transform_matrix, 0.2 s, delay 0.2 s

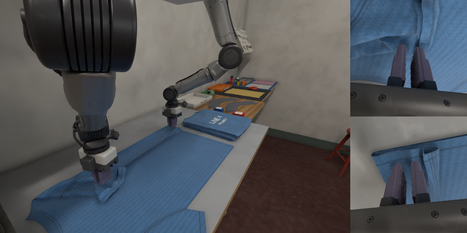R 156 -208 840, -3 0 -100, -100 0 3, 12. L 61 279 861, 0 0 -100, -97 -26 0, 11. Base. Camera -372 499 1232, 54 -75 -37, -81 -58 0
right matrix: -0.003 -1.000 -0.030 0.156 -1.000 0.003 -0.001 -0.208 0.001 0.030 -1.000 0.840; gripper: 0.012
left matrix: 0.259 -0.966 -0.003 0.061 -0.966 -0.259 0.001 0.279 -0.002 0.002 -1.000 0.861; gripper: 0.011
base: 0.000 0.000 0.000

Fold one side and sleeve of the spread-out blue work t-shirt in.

right matrix: -0.003 -0.998 -0.063 0.156 -1.000 0.003 -0.002 -0.209 0.002 0.063 -0.998 0.825
left matrix: 0.122 -0.993 -0.002 0.041 -0.993 -0.122 0.002 0.298 -0.002 0.002 -1.000 0.843; gripper: 0.044
